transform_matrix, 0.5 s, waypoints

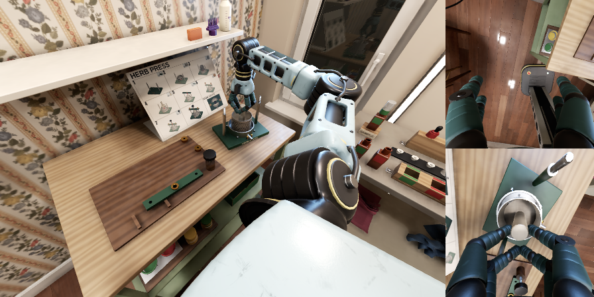R 377 -613 142, 0 0 -100, -100 -4 0, 19, tips 19 -17 130, 19 18 130, -19 6 127, -19 -5 127. L 387 239 246, 0 0 -100, 0 -100 0, 112, tips 19 66 131, 19 -66 131, -19 -66 131, -19 66 131. Base. Head -56 47. Camera 98 -68 549, 38 -57 -73, -83 -56 0
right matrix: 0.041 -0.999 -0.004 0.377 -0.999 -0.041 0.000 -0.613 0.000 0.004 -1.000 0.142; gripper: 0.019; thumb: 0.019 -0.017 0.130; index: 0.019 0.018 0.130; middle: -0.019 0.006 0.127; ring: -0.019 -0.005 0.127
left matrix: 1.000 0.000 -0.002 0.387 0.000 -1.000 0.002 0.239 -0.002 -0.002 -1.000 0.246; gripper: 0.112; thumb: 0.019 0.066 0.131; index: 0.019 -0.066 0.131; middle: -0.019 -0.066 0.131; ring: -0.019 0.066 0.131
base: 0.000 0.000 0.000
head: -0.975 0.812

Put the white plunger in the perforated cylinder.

right matrix: 0.040 -0.999 -0.001 0.376 -0.999 -0.040 -0.003 -0.612 0.003 0.001 -1.000 0.123; gripper: 0.005; thumb: 0.019 -0.002 0.124; index: 0.019 -0.008 0.117; middle: -0.019 -0.005 0.121; ring: -0.019 0.006 0.121
left matrix: 1.000 0.000 -0.001 0.387 0.000 -1.000 0.001 0.240 -0.001 -0.001 -1.000 0.246
